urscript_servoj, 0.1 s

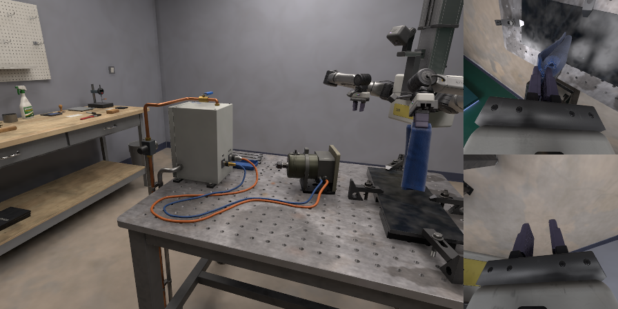R joints 104 38 -87 137 -74 90 66, 320 -115 173, 0 0 -100, 55 -83 0, 30. L joints 124 72 -115 91 69 -91 -12, 525 591 230, 24 47 -85, -40 -75 -53, 6. Torso joints 282. Base. Camera 1334 1456 443, -14 -94 -31, -99 14 0
servoj([1.8127, 0.6678, -1.5101, 2.3957, -1.2869, 1.5706, 1.1505]) # right
rq_move(173) # right
servoj([2.1661, 1.2486, -2.0094, 1.5966, 1.1991, -1.5957, -0.2120]) # left
rq_move(240) # left
set_torso([0.282])
set_base([0.000, 0.000, 0.0000])

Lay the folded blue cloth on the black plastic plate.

servoj([1.8152, 0.6680, -1.5080, 2.3941, -1.2826, 1.5723, 1.1493]) # right
servoj([2.1123, 1.2186, -2.0197, 1.4214, 1.1566, -1.4691, -0.3035]) # left
rq_move(254) # left
set_torso([0.281])
